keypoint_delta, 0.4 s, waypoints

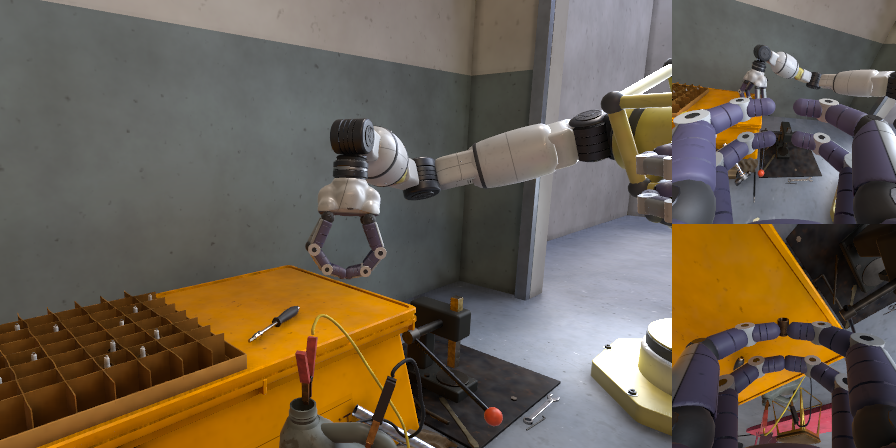R 23 330 1075, -5 99 -16, 100 6 4, 9, tips 29 -18 211, 29 17 211, -29 10 210, -29 -9 210. L 486 54 734, -56 7 83, 81 -18 56, 25, tips 29 25 211, 29 -26 211, -29 -26 211, -29 26 211. Camera 675, 0 18 98, 100 -1 0

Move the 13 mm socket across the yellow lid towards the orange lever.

R561508456530500486503500509t500511493i500483490m500485491r500515491 L500500500497501497504499502t500500500i500501500m500501500r500499500
